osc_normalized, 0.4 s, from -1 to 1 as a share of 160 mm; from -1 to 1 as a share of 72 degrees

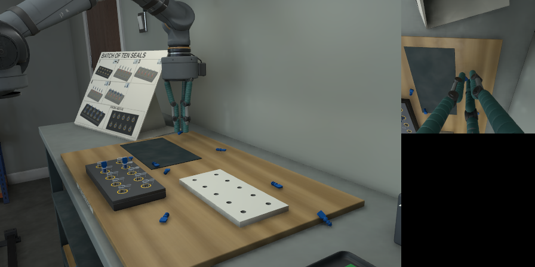R 642 77 50, -4 -4 -100, 71 70 -6, 14. Base. Camera 223 -794 278, 47 85 -25, 87 -49 -4

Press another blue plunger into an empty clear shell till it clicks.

[-0.093, -0.053, 0.185, -0.057, 0.030, 0.322, 0.94, 0.000, 0.000, 0.000]
